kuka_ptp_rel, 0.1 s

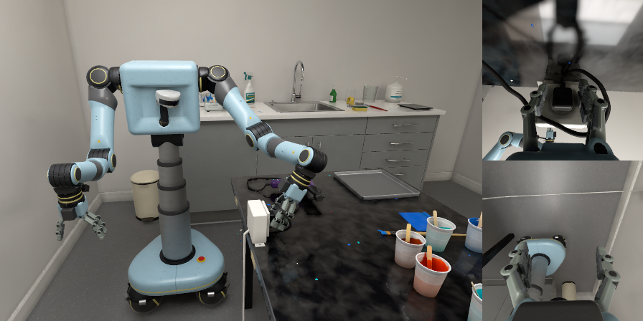R joints 29 0 83 0 -113 0, 499 -241 738, -9 0 -100, 0 -100 0, 104. L joints 49 25 48 -135 103 79, 580 372 798, -1 -48 -88, 100 0 -1, 56. Torso joints 392. Camera 1337 146 1287, -93 15 -34, 15 99 1

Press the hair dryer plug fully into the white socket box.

R: PTP_REL {A1 -0.07, A2 0.04, A3 0.12, A4 0.04, A5 -0.04, A6 -0.03}
L: PTP_REL {A1 -0.02, A2 0.01, A3 0.16, A4 0.04, A5 0.08, A6 0.12}
L: GRIP(56.3)
